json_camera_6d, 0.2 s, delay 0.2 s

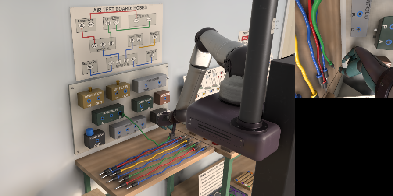R 108 159 1574, 29 44 85, -91 -15 39, 8, tips 15 30 124, 15 63 125, 6 44 74, -10 40 66, -22 39 60. Base. Camera 1604, 0 -94 -35
{"arm": {"position": [0.108, 0.159, 1.574], "rotation": [-0.293, 0.887, -0.357, -0.911, -0.146, 0.385], "gripper": 0.008, "thumb": [0.015, 0.030, 0.124], "index": [0.015, 0.063, 0.125], "middle": [0.006, 0.044, 0.074], "ring": [-0.010, 0.040, 0.066], "little": [-0.022, 0.039, 0.060]}, "base": [0.000, 0.000, 0.000]}

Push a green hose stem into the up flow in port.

{"arm": {"position": [0.113, 0.191, 1.573], "rotation": [-0.243, 0.894, -0.377, -0.939, -0.120, 0.322], "gripper": 0.009, "thumb": [0.016, 0.030, 0.124], "index": [0.015, 0.063, 0.125], "middle": [0.006, 0.044, 0.074], "ring": [-0.010, 0.040, 0.066], "little": [-0.022, 0.039, 0.060]}, "base": [0.000, 0.000, 0.000]}
